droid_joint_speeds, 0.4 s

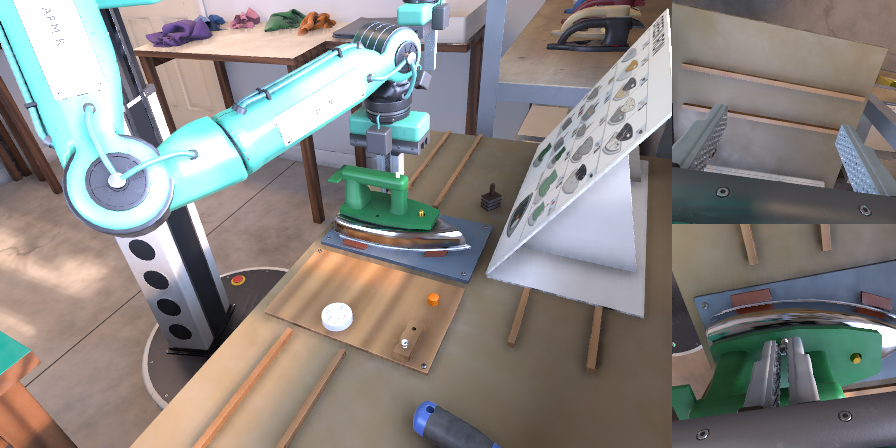R joints 20 29 -42 107 36 -101 156, 472 -177 878, 0 1 -100, 94 -34 0, 8. L joints 82 23 -105 102 -101 74 -118, 516 44 987, -1 0 -100, 33 94 0, 91. Torso joints 801. Base. Camera 528 -794 1254, -20 79 -58, 98 17 -11

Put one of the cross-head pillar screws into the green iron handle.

[-0.01, 0.00, 0.00, -0.01, -0.01, 0.02, -0.01, 1.00, 0.00, 0.00, 0.00, 0.00, 0.00, 0.00, 0.00, 0.17, 0.000, 0.000, 0.000, 0.000]
